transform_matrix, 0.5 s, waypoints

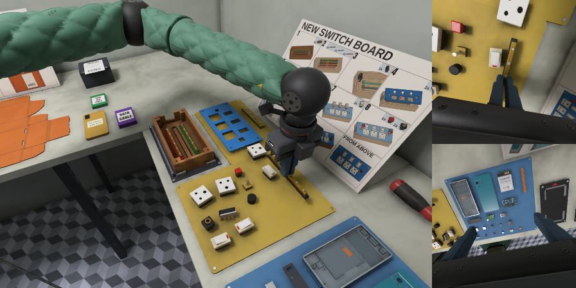R 704 -315 233, 0 0 -100, 0 -100 0, 110. L 755 47 45, 0 0 -100, 100 -1 0, 6. Base. Camera 459 -243 489, 28 69 -67, 90 -42 -6
right matrix: 1.000 -0.001 -0.003 0.704 -0.001 -1.000 0.001 -0.315 -0.003 -0.001 -1.000 0.233; gripper: 0.110
left matrix: 0.012 1.000 -0.001 0.755 1.000 -0.012 0.002 0.047 0.002 -0.001 -1.000 0.045; gripper: 0.006
base: 0.000 0.000 0.000

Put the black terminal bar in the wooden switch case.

right matrix: 1.000 -0.001 -0.001 0.703 -0.001 -1.000 0.000 -0.315 -0.001 0.000 -1.000 0.233
left matrix: 0.009 1.000 0.000 0.687 1.000 -0.009 -0.004 0.146 -0.004 0.000 -1.000 0.084; gripper: 0.000
base: 0.000 0.000 -0.001
